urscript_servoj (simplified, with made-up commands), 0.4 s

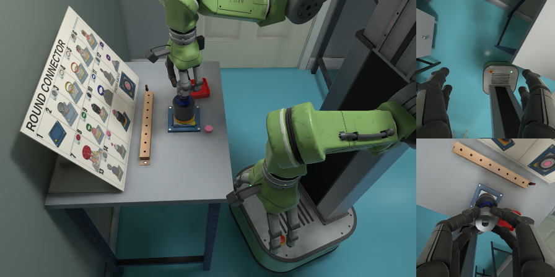R joints -2 -40 88 62 124 142 -149, 423 -188 147, 0 -1 -100, 10 -100 1, 16, tips 19 -16 146, 18 16 146, -18 17 145, -18 -18 146. L joints 1 -41 84 71 118 150 -153, 404 201 154, 0 0 -100, 0 -100 0, 126, tips 18 74 147, 18 -74 147, -18 -74 147, -18 74 147. Torso joints 736. Base. Camera 627 383 749, -26 -52 -81, -92 40 4
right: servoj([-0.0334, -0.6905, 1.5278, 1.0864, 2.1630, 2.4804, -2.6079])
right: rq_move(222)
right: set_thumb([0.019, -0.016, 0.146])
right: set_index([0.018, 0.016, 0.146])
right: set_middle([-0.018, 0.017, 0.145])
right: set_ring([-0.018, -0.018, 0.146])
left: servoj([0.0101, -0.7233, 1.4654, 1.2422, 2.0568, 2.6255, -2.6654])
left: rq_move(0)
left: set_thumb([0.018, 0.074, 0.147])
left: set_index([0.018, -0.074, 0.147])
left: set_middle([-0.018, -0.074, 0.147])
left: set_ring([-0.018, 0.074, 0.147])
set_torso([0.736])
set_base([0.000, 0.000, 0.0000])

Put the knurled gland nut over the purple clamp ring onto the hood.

right: servoj([-0.0271, -0.6892, 1.5205, 1.0879, 2.1779, 2.4726, -2.6187])
right: rq_move(252)
right: set_thumb([0.019, -0.001, 0.139])
right: set_index([0.019, -0.006, 0.136])
right: set_middle([-0.017, -0.004, 0.136])
right: set_ring([-0.017, 0.005, 0.136])
set_base([0.000, 0.000, 0.0002])
